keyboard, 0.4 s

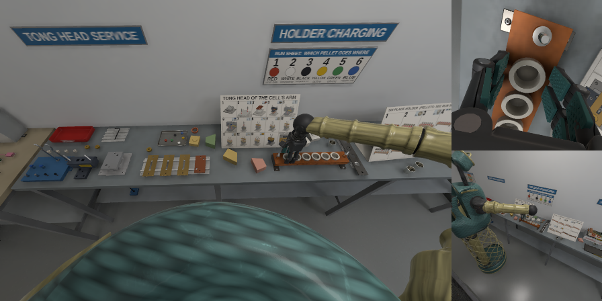R 332 730 492, 1 100 -2, -3 2 100, 57. Base. Camera 1645, 0 81 59, 100 0 0

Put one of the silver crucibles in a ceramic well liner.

> d21 r30 w9
